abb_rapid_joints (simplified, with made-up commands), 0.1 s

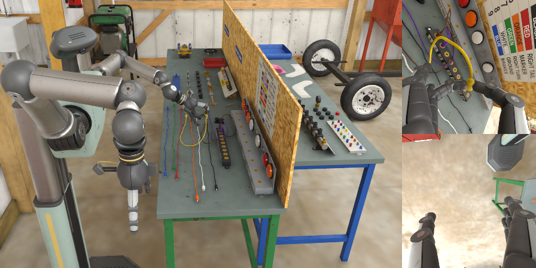R joints 6 143 -18 94 -77 52 -2, 340 -591 435, 0 0 -100, 0 100 0, 126, tips 0 -75 145, 23 74 147, 0 74 147, -23 74 147. L joints 91 85 -104 125 -30 -39 -97, 592 394 203, 80 6 -59, 55 -45 70, 7, tips 0 15 129, 23 -77 146, 0 -10 131, -23 -76 145. Torso joints 823. Base. Camera 460 -1316 1057, 5 87 -49, 100 -6 0
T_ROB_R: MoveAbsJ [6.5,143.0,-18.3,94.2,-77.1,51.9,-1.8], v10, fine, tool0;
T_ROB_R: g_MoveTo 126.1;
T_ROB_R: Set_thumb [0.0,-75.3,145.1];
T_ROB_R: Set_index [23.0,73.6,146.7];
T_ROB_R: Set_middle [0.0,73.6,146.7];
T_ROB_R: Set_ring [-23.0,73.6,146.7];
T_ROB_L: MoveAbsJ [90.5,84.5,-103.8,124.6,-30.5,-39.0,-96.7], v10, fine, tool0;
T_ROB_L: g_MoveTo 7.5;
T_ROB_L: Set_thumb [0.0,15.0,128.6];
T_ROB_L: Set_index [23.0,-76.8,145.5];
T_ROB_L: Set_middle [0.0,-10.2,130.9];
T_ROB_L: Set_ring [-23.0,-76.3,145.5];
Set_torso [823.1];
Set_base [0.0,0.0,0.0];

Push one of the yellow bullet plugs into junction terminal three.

T_ROB_L: MoveAbsJ [91.8,82.7,-106.9,120.9,-27.9,-44.5,-104.3], v300, fine, tool0;
T_ROB_L: g_MoveTo 0.0;
T_ROB_L: Set_thumb [0.0,3.0,121.1];
T_ROB_L: Set_index [23.0,-76.4,145.5];
T_ROB_L: Set_middle [0.0,9.8,116.9];
T_ROB_L: Set_ring [-23.0,-75.9,145.4];
Set_base [0.0,0.2,0.0];
